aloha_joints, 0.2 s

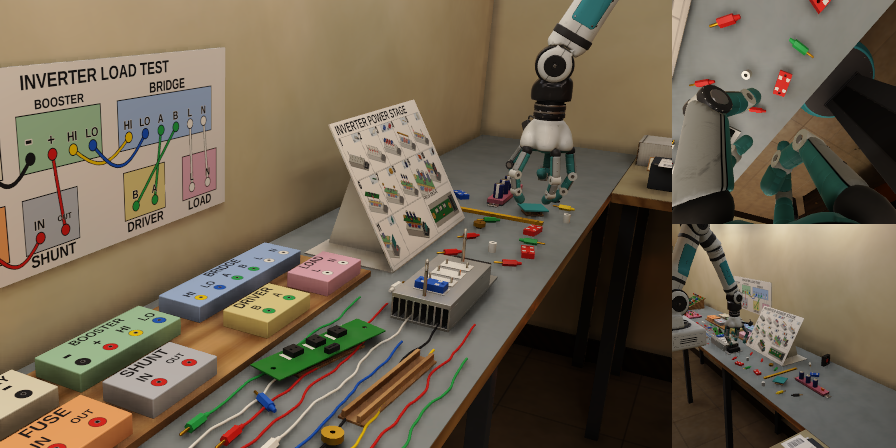R joints -16 18 135 3 28 -148, 400 108 138, -3 1 -100, -95 31 4, 54, tips 0 -55 147, -20 7 94, 15 20 147, -14 20 147, -49 -16 147. Torso joints 745. Base. Camera 99 1610 523, 43 -85 -30, -89 -46 5
[-0.287, 0.319, 2.363, 0.053, 0.486, -2.586, 0.34, 0.000, -0.055, 0.147, -0.020, 0.007, 0.094, 0.015, 0.020, 0.147, -0.014, 0.020, 0.147, -0.049, -0.016, 0.147, 0.745, 0.000, 0.000, 0.000]

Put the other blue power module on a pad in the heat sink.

[-0.146, 0.321, 2.354, 0.027, 0.488, -2.633, 0.34, 0.000, -0.055, 0.147, -0.020, 0.007, 0.093, 0.015, 0.020, 0.147, -0.015, 0.020, 0.147, -0.049, -0.016, 0.147, 0.745, 0.000, 0.000, 0.000]
